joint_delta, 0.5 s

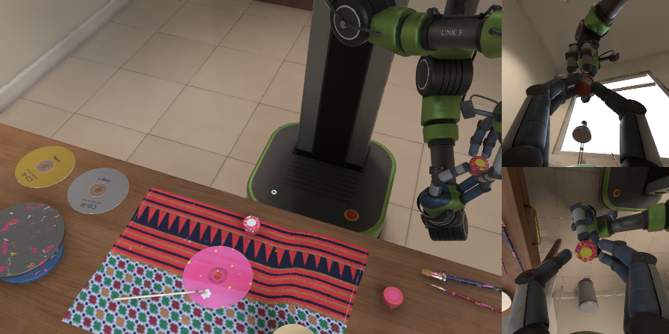R joints -60 49 66 -27 -94 -136, 440 330 117, -11 -7 -99, -98 -15 12, 39, tips 0 -28 145, 12 27 146, -12 27 146. L joints 22 4 53 145 -109 -105, 436 320 92, 9 18 98, 42 -90 12, 15, tips 0 16 144, 12 -14 146, -12 -18 146. Torso joints 465. Camera 1110 140 702, -64 -24 -73, -36 93 1

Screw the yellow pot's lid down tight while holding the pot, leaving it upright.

R528469562688574213499t500500500m500500500 L500500500500500500485t500483492i500515494m500515494
